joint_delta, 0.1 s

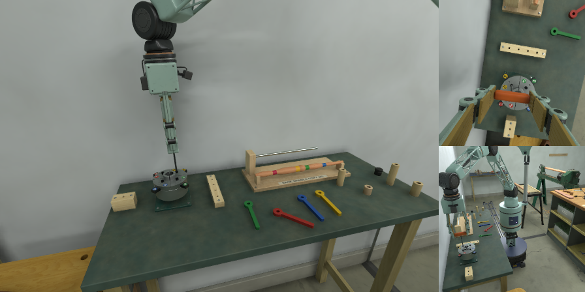R joints 39 40 75 0 65 139, 727 -567 1070, 0 0 -100, -3 100 0, 73. Torso joints 75. Base. Camera 699 93 1325, -17 -90 -40, -98 21 -4

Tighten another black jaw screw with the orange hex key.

R500501500500499695491 B500500500
